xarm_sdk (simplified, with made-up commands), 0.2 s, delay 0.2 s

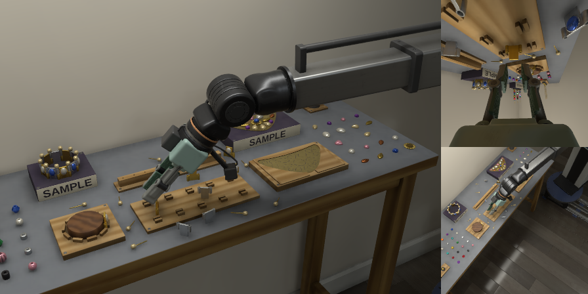R 1027 -14 917, 62 -12 -77, 20 98 0, 24. Base. Camera 1119 754 1447, -24 -83 -50, -96 28 0
arm.set_servo_cartesian([1027.4, -13.9, 917.5, 179.7, 39.5, 168.4])
arm.set_gripper_position(211)
base.move(0.0, 0.0, 0.0)

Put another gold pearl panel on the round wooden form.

arm.set_servo_cartesian([1027.4, -14.0, 912.0, 180.2, 39.7, 168.9])
base.move(-0.1, 0.0, 0.0)
